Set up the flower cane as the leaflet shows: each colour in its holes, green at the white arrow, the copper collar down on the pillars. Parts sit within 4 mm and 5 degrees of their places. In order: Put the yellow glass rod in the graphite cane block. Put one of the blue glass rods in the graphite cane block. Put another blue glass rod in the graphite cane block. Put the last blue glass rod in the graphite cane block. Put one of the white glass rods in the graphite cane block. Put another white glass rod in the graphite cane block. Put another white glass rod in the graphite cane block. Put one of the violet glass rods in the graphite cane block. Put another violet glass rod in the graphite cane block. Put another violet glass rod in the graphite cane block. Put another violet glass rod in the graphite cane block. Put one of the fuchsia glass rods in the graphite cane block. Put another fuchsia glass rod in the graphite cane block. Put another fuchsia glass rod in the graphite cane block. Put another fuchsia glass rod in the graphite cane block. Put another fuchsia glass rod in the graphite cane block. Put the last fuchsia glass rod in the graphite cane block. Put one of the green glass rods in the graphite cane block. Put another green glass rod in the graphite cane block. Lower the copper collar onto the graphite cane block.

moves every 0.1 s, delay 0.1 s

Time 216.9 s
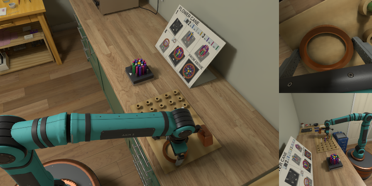C550 R540707344500600500475500597109

hold
R500499500
hold
hold
R499499500500500500460
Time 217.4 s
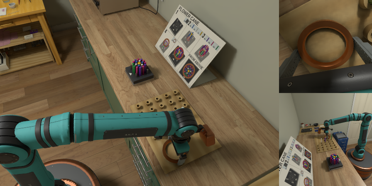C550 R541707344500600500475500597109

R499499500500500500460
R499499500500500500460
R499499500500500500490
R499495500500500500490
R499487500500500500490
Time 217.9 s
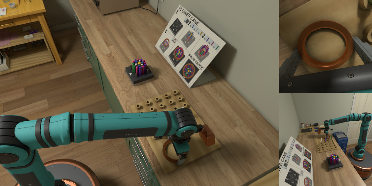C550 R541707344500600500475500597107

R499474500
R499459500
R498446503
R496438510
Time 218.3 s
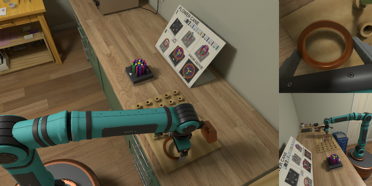C550 R541698344500600500475500597107

R492444523
R486459539
R482477553
R479490560
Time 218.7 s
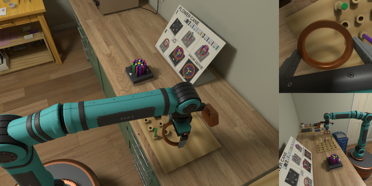C550 R539681351500600500475500597107

R478497563
R478500563
R478500564
R478500563
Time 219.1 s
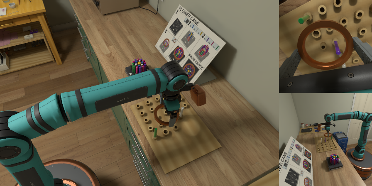C550 R531679376500600499475501597107

R478500564
R478500563
R478500564
R478500563
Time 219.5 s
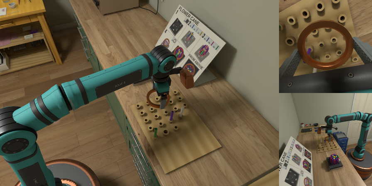C550 R523680399500600499475501597107

R478500563
R479500563
R478500563
R478500563
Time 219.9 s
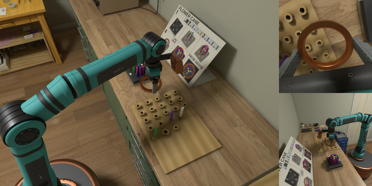C550 R517680419501600499475501597107

R478500562
R479499562
R480500560
R481500557
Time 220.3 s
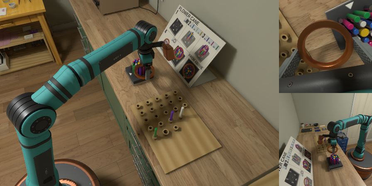C550 R509681442501600499475501597107

R483499547
R487499534
R492498520
R496498509
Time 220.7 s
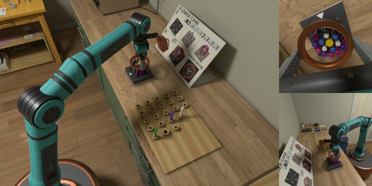C550 R502681461501600500475501597107

hold
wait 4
R500497498
R500497497
hold
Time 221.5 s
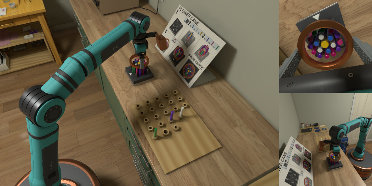C550 R502681463500600500475500597107

hold
hold
R499501500
R499505500
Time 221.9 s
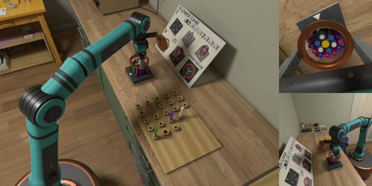C550 R502681462500600500475500597107

R499509500
R499512499
R499515499
R499518498
